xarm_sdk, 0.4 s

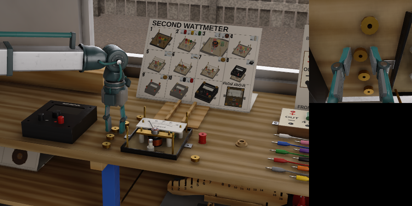R 701 495 16, 0 0 -100, 100 -7 0, 33. Base. Camera 1167 -916 702, -22 90 -38, 97 24 1
arm.set_servo_cartesian([700.9, 495.0, 15.7, -179.7, 0.2, 85.8])
arm.set_gripper_position(291)
base.move(0.0, 0.0, 0.0)

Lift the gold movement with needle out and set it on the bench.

arm.set_servo_cartesian([701.9, 494.7, 28.0, -179.9, 0.3, 86.1])
arm.set_gripper_position(290)
base.move(0.1, 0.0, 0.0)
